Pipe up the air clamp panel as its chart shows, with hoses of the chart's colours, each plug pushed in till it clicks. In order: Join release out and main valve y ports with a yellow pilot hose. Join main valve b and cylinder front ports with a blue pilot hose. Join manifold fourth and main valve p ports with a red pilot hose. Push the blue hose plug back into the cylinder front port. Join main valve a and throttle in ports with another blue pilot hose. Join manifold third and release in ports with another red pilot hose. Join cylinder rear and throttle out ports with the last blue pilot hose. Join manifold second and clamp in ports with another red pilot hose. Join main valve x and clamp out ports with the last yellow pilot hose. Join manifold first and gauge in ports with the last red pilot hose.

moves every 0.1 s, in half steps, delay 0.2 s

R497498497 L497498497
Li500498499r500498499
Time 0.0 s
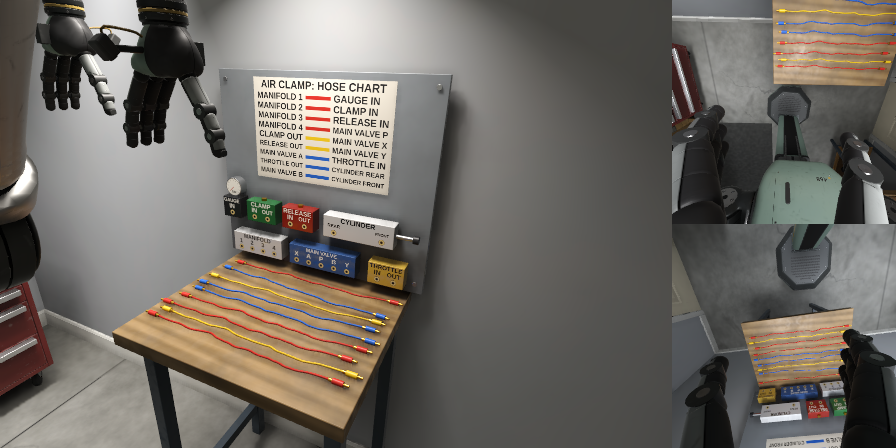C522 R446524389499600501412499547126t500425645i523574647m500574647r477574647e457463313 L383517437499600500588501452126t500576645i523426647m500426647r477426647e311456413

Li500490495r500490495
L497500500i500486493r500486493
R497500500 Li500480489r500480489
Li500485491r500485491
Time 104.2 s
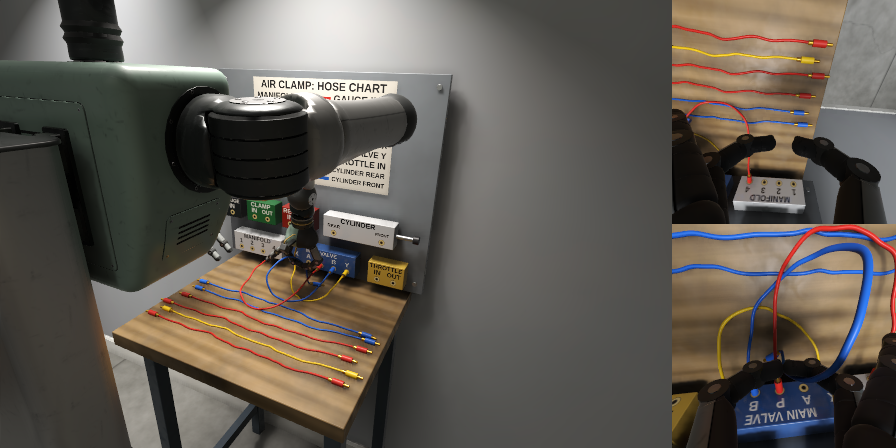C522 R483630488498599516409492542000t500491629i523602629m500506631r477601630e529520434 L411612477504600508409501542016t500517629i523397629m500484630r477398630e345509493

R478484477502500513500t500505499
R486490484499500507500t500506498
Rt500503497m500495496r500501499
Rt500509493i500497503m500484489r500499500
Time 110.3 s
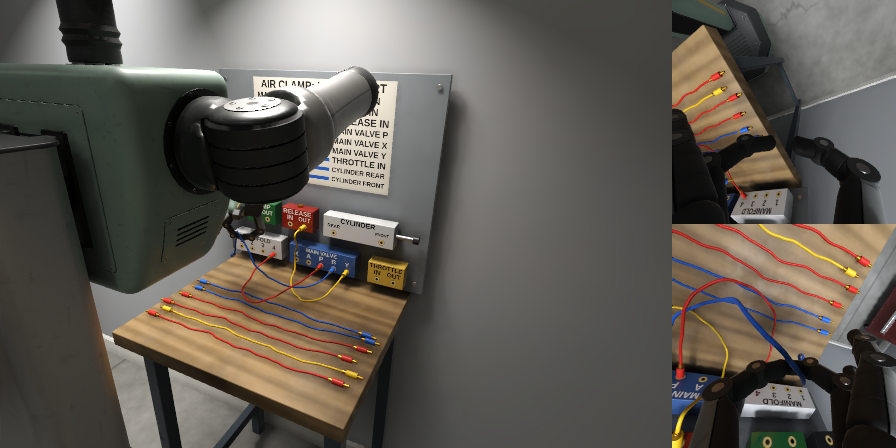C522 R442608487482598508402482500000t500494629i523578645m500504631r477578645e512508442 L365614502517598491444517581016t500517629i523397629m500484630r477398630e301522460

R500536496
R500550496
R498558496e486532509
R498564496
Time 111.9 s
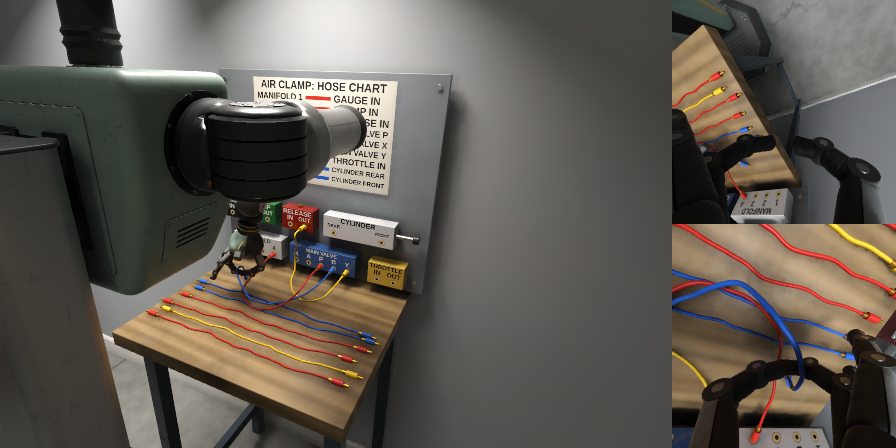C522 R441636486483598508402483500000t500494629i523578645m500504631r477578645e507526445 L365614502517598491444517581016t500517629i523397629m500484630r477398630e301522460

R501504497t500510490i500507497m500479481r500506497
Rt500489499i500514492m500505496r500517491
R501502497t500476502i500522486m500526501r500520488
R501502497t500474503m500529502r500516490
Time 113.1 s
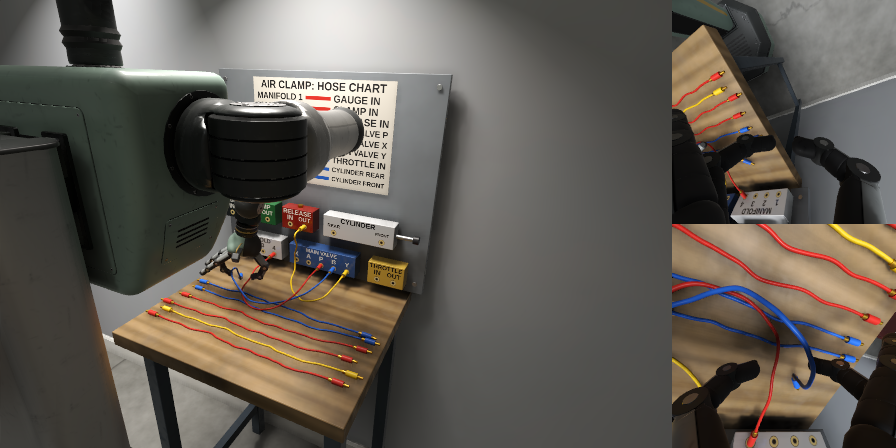C522 R439637486483598508402483500050t500465630i523603629m500533632r477602629e506527445 L365614502517598491444517581016t500517629i523397629m500484630r477398630e301522460

hold
hold
hold
hold
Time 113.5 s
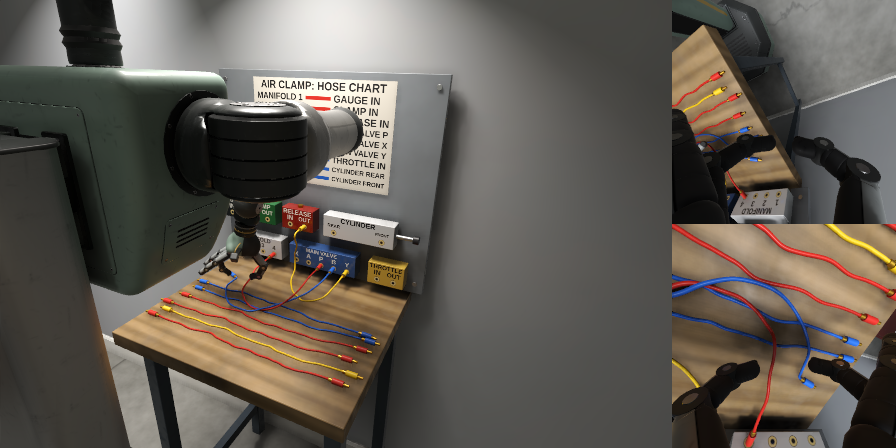C522 R439637486483598508402483500050t500465630i523603629m500533632r477602629e505527446 L365614502517598491444517581016t500517629i523397629m500484630r477398630e301522460

hold
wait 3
R500480496t500503499m500496499
R498458492t500507499m500493499e505472497
R499430485502502499500t500510499m500490499e514452498
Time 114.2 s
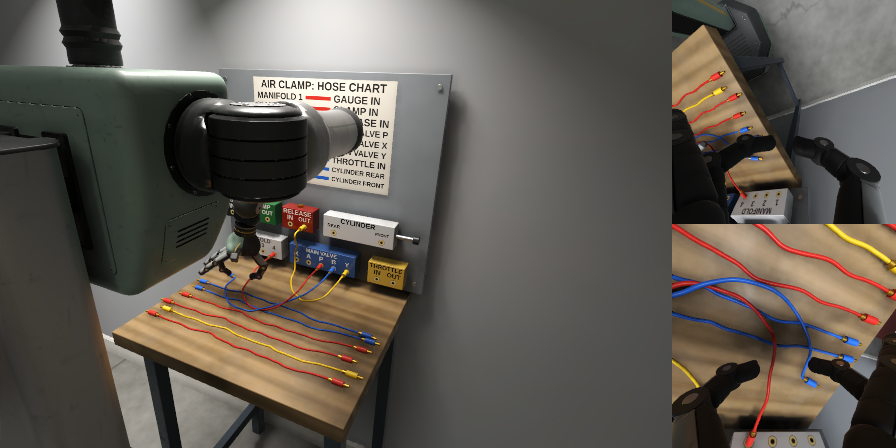C522 R439637486483598508402483500050t500465630i523603629m500533632r477602629e505527446 L365614502517598491444517581016t500517629i523397629m500484630r477398630e301522460

R506414475502506499500t500510499m500489499e523440492 L503498496500498500500
R524418453500520496500t500509499m500489500 L512500497500490500500
R546436434497534493500t500509500m500495500 L523504498501480502500
R561448423497542493500t500502500m500496500 L540508501500468504500
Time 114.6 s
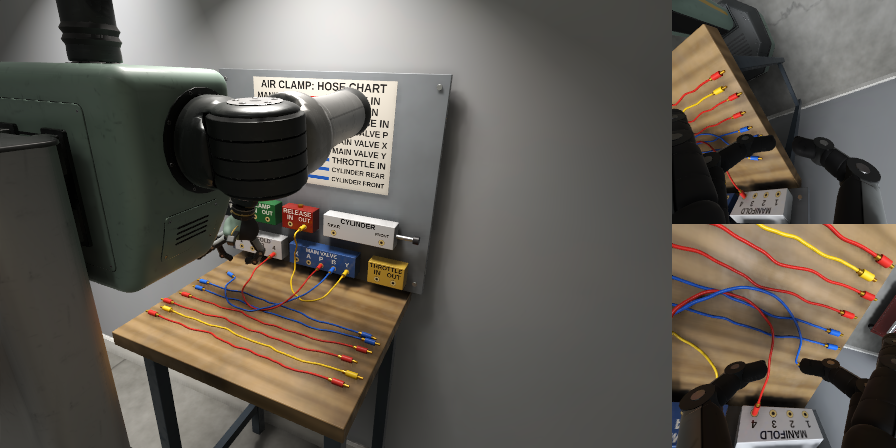C522 R439622482483598510402483503029t500475629i523603629m500522631r477602629e509518444 L365614502517598491442518580016t500517629i523397629m500484630r477398630e301521460

R569460421498546492500t500501500 L552510502498458505500
R573472426497544493500t500501499e549474468 L558512501497452504500e532500540
R578480430495540494500t500499499e554478464 L561512502499450503500
R586486433494538496500t500503498i500498502m500493497r500498502e566490453 L561514502500448504500
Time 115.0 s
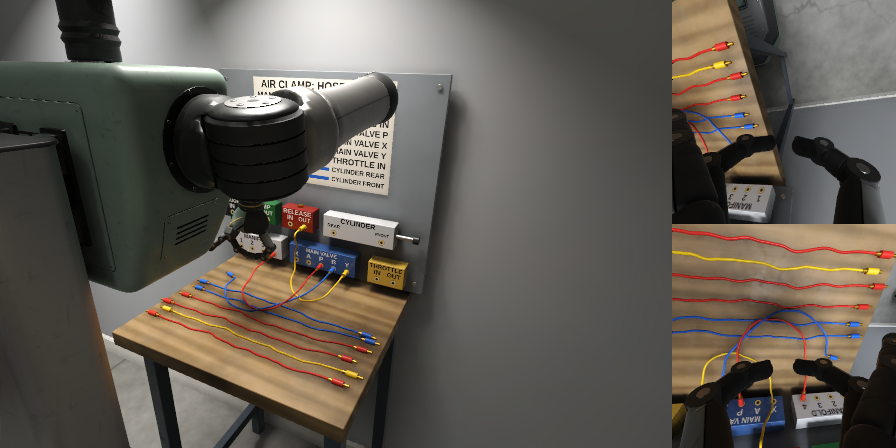C522 R453612466492599512407489535020t500479630i523603629m500517631r477603629e521511439 L374617503516598494423516562016t500517629i523397629m500484630r477398630e305520466

R588492438495536498500t500501500i500501500m500499500r500501500e569492445 L561514502498448505500
R592498441495534498500t500502499i500499500m500498499r500500501 L563514503497448504500
R594500440493532499500t500502500i500500499m500503501r500500499 L563514503497448504500
R594498440494532501500i500502498 L563512503500448504500
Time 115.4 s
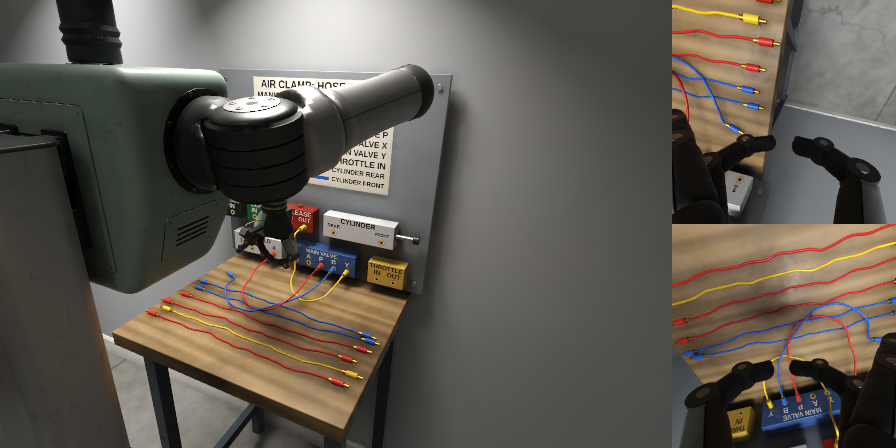C522 R472609453498599510420492560015t500481628i523602629m500514630r477603629e535507428 L387621504514599499405514528016t500517629i523397629m500484630r477398630e314519475

R592500441494532501500t500501501m500502501r500501499e567500413 L561514502498448505500
R595500440493532499500i500504496 L563514503498446505500
R593498443495532498500 L561514502499448503500
R594500442496532500500i500503497 L562514504499446503500
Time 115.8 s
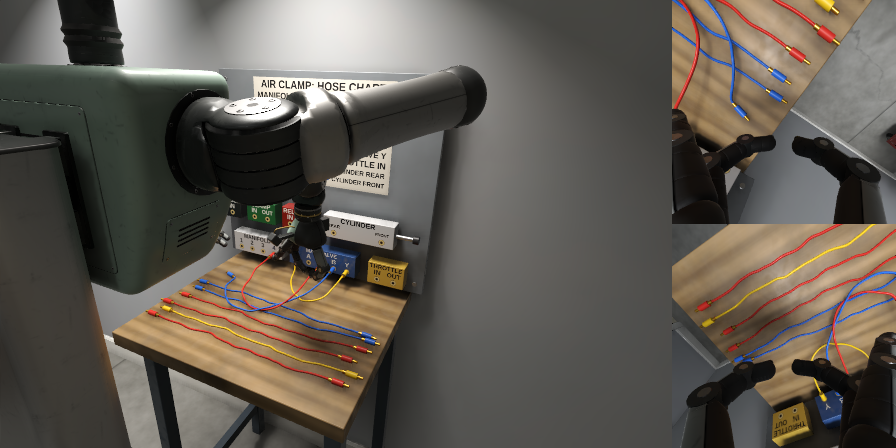C522 R492609440499600505437495578016t500482629i523601631m500516630r477603629e551507410 L401624505511599502401511489016t500517629i523397629m500484630r477398630e327520485

R593502443496530500500 L562514504498448505500
R593504445496530500500e533512387 L564516505498448505500e585512531
R595508449496528500500e523514390 L560520505500450504500e580514524
R594512451497526499500e516522389 L552534511499458503500e571524515
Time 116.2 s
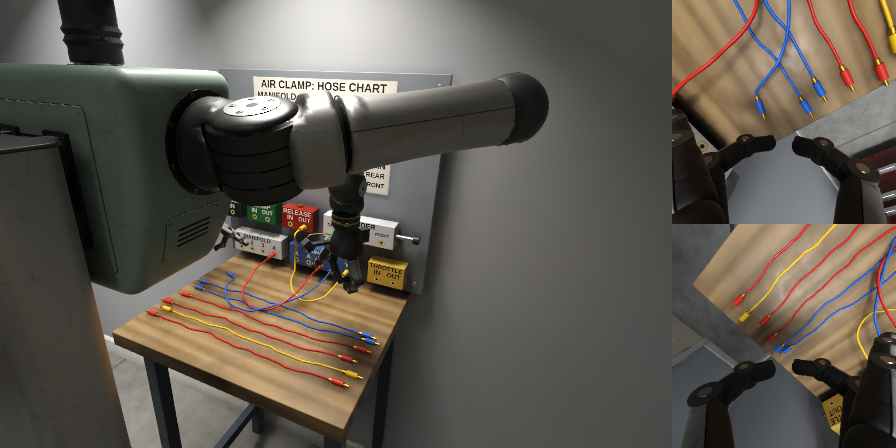C522 R513610428500600502457498590016t500482629i523600631m500516630r477603629e563510386 L415628506506600503413507452016t500517629i523397629m500484630r477398630e342523493

R592514452499524498500e508528395 L536546516498472501500e556530511
R593514454499526498500e501528400 L520546515500486500500
R595514453499526498500 L508538512
R590514456500522500500 L501520506
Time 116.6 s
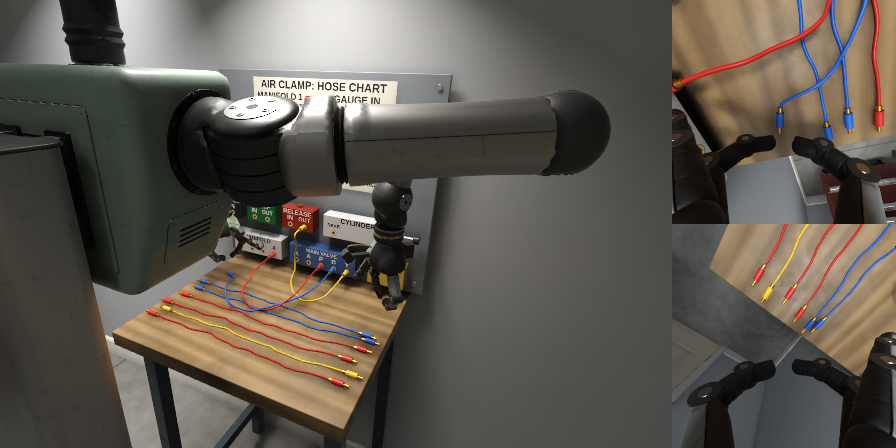C522 R534613418500600500476500597016t500482629i523600631m500516630r477603629e567515361 L426636509503600503429504430016t500517629i523397629m500484630r477398630e357527497

R584514458500520500500
R567508468501518497500
R545506479501512497500
R522502490499506498500
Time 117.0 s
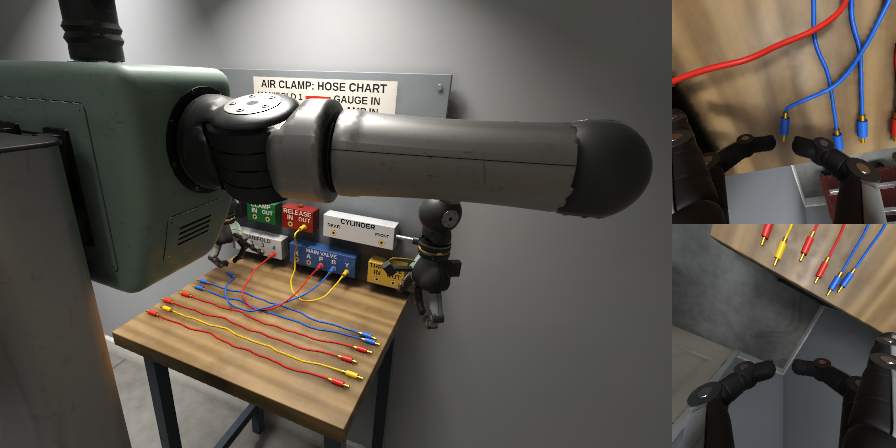C522 R554616408499600500492500600016t500482629i523600631m500516630r477603629e565521342 L426640510503600504429505429016t500517629i523397629m500484630r477398630e361530497

hold
hold
hold
R496498497
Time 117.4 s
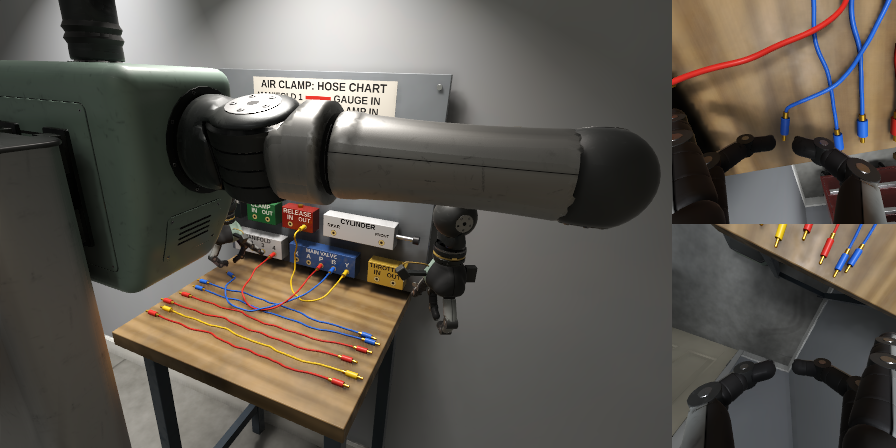C522 R558617407500600500497500600016t500482629i523600631m500516630r477603629e564522338 L426640511503600504429505429016t500517629i523397629m500484630r477398630e360530497

hold
hold
hold
hold
hold
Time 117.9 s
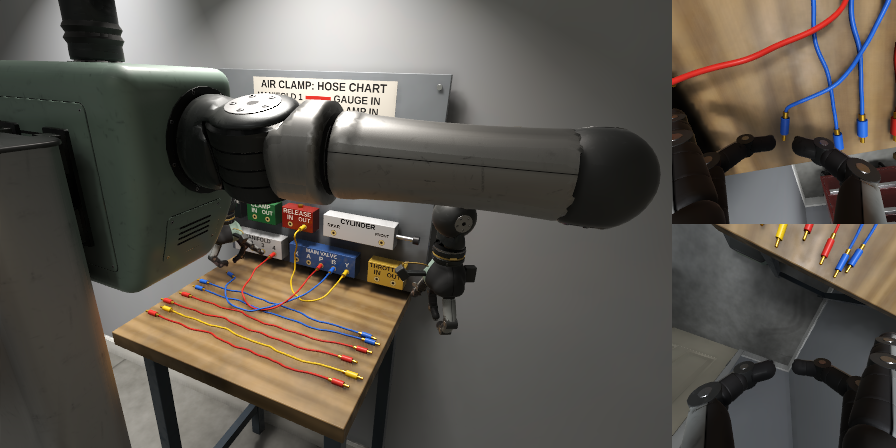C522 R558617406500600500497500600016t500482629i523600631m500516630r477603629e564522338 L426640510503600504429505429016t500517629i523397629m500484630r477398630e360530497

R494498501 L496500500
L494500501
hold
hold
hold
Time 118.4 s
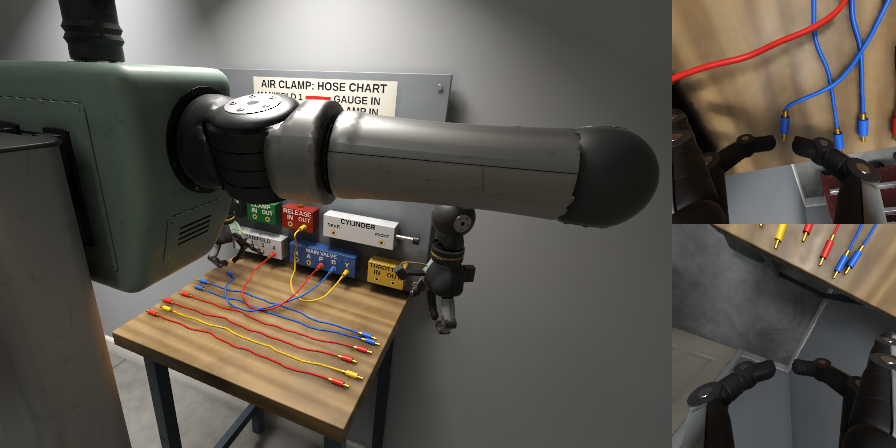C522 R558617407500600500497500600016t500482629i523600631m500516630r477603629e564522338 L426640511503600504429505429016t500517629i523397629m500484630r477398630e360530497

L503510496498500501500
L506524495
L507534492497498504500
L507536492495498504500
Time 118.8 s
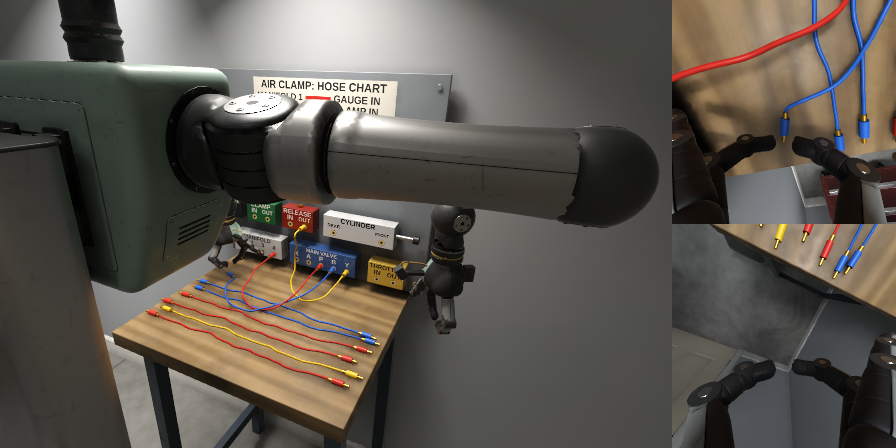C522 R558617407500600500497500600016t500482629i523600631m500516630r477603629e564522338 L426642510503600503429504429016t500517629i523397629m500484630r477398630e361530497

L506530495497500504500
L502526495
R497496499 L498520496500500500500
L496514497
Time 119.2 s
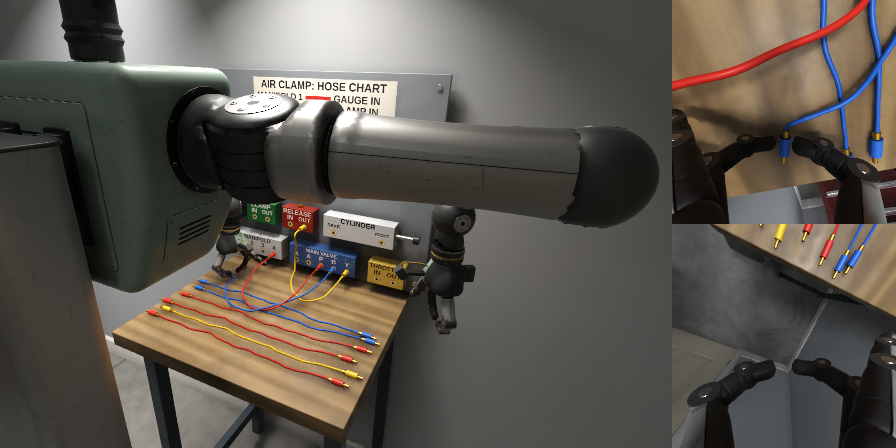C522 R558617407500600500497500600016t500482629i523600631m500516630r477603629e564522338 L428649509500600501430500429016t500517629i523397629m500484630r477398630e367535497

L499506498
hold
hold
hold
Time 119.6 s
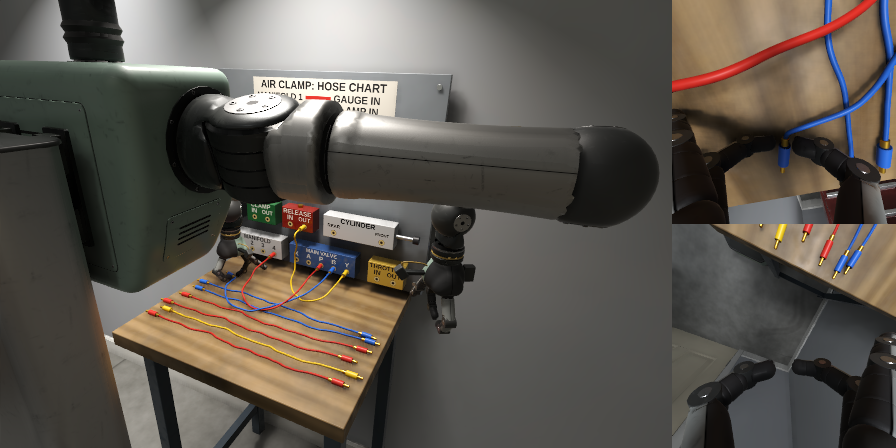C522 R558617407500600500497500600016t500482629i523600631m500516630r477603629e564522338 L428652509500600500430500429016t500517629i523397629m500484630r477398630e368538497

hold
L496502500t500497500m500503500
L496504500t500496500m500505500
Lt500496500
Lt500496500m500504500
Lt500501500m500501500
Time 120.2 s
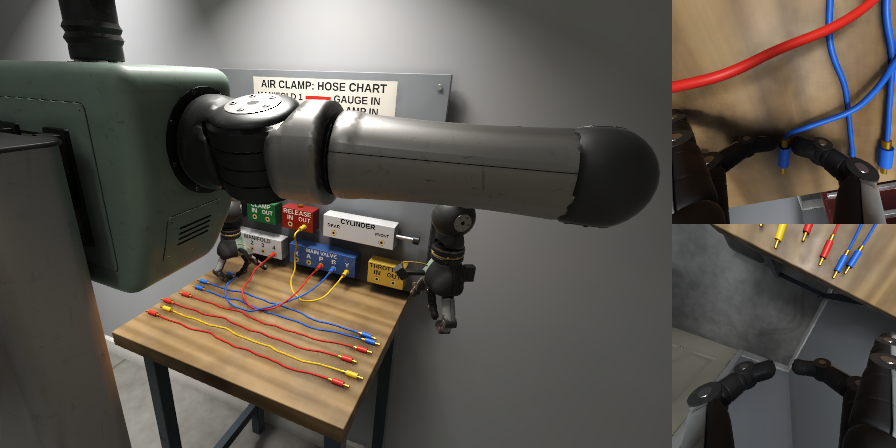C522 R558617407500600500497500600016t500482629i523600631m500516630r477603629e564522338 L429652509500600500430500429012t500516628i523397629m500486630r477398630e368538497

Lt500494496i500502502m500512493r500502501
Lt500486491i500505504m500523483r500505504
L496502500t500481486i500508506m500529476r500506505
Lt500483489m500524482r500506505
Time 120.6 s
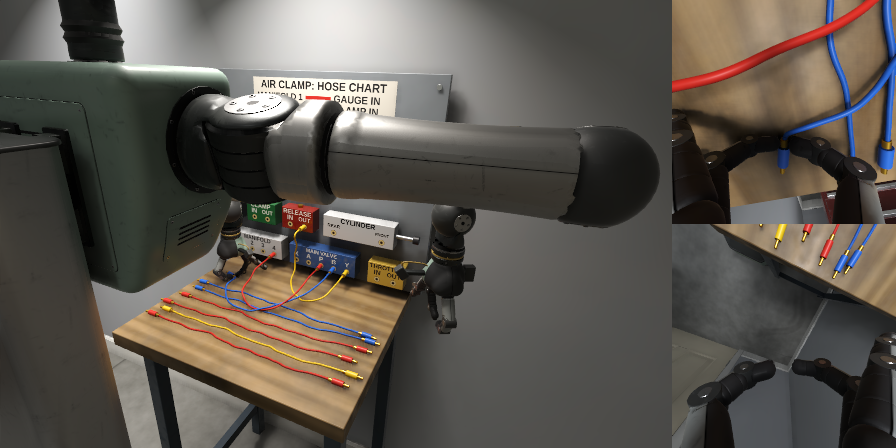C522 R558617407500600500497500600016t500482629i523600631m500516630r477603629e564522338 L428652509500600500430500429007t500514628i523398629m500489629r477398630e368538497

Lt500482487m500527479r500506505
Lt500482488i500506505r500506505
L494500496t500481487i500506505m500528478r500506505
L493484494m500528477r500506505
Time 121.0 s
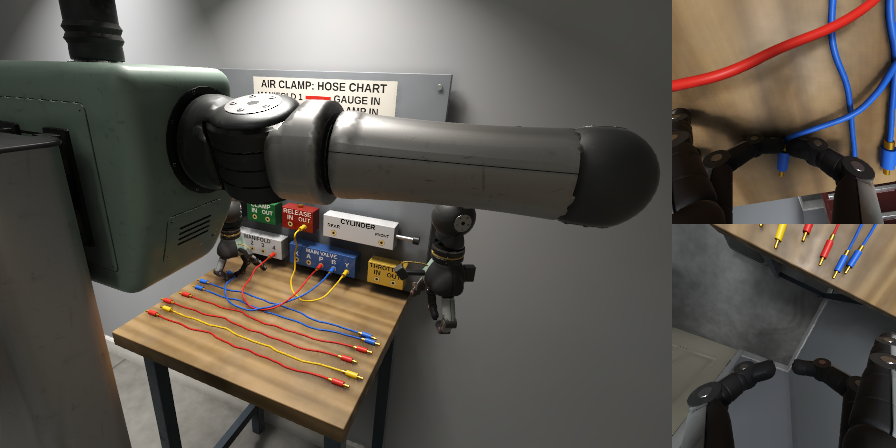C522 R558617407500600500497500600016t500482629i523600631m500516630r477603629e564522338 L429652509501600501430502429000t500511627i523401632m500493628r477401632e367538497

L491466491
L491440486t500480486i500507505m500529476r500507505
L490420483498502501500i500507504e480454505
L492410477500508500500i500507504e482446504
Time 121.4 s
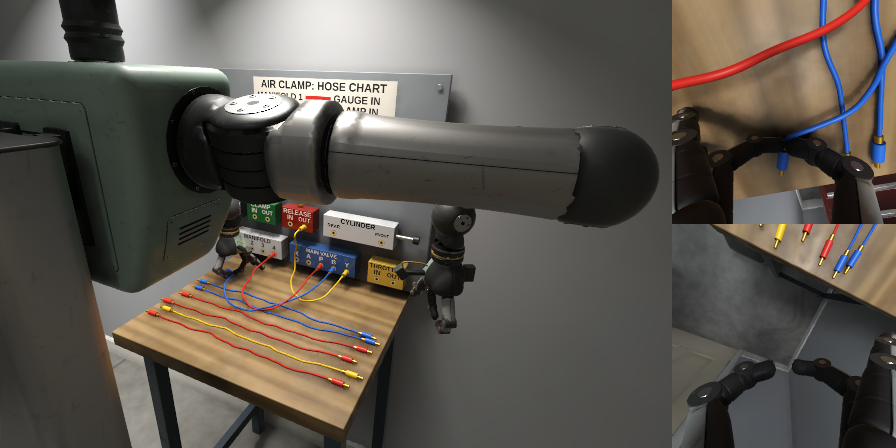C522 R558617407500600500497500600016t500482629i523600631m500516630r477603629e564522338 L428649509500600501430501429000t500510627i523406636m500493628r477406637e366536497

L497412470500518500500i500507504r500502501
R497498499 L509428463501534497500i500507504m500530475
L518444454503548496500i500507503r500502501
L525452450504554498500t500480485r500503502
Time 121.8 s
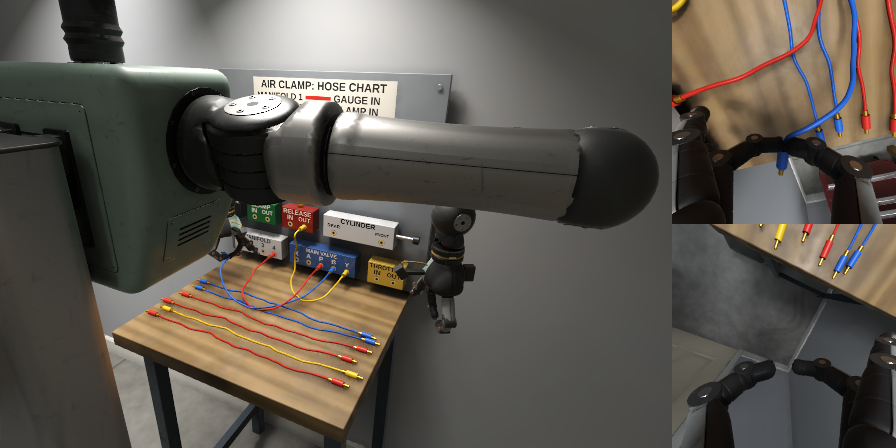C522 R558617407500600500497500600016t500482629i523600631m500516630r477603629e564522338 L427631504501600501425501434000t500510628i523414641m500493629r477411640e360525498

L526458452504554498500i500504501r500504502
L526460452505556496500e518470500
L526460452505556496500
L526460452503554496500m500530474r500503501
